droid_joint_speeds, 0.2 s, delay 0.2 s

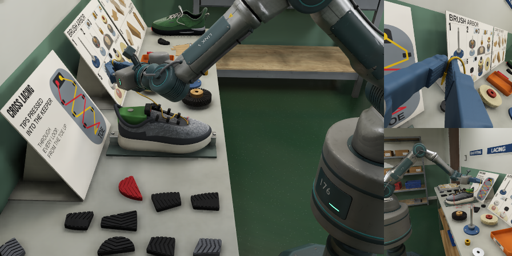R joints 15 41 93 -114 56 -43, 713 -378 1051, 42 -89 -15, -90 -43 3, 3. Torso joints 118. Base. Camera 849 650 1502, -29 -79 -54, -94 34 2

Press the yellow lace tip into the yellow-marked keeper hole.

[-0.13, -0.17, 0.45, -0.03, 0.20, 0.26, 0.97, 0.000, 0.000, 0.000, 0.00]
